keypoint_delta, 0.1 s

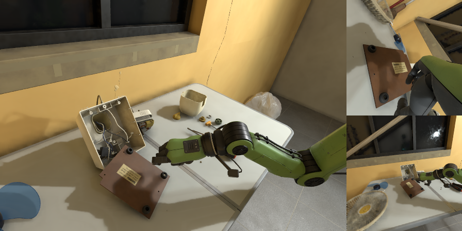R 41 455 420, -41 84 36, -89 -28 -35, 20, tips 17 22 106, 17 71 108, 6 44 74, -10 40 66. Camera 1211, 8 55 83, 99 -15 0

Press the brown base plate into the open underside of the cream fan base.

R500502499505501501497499498t500500500i500501500m500500500r500500499
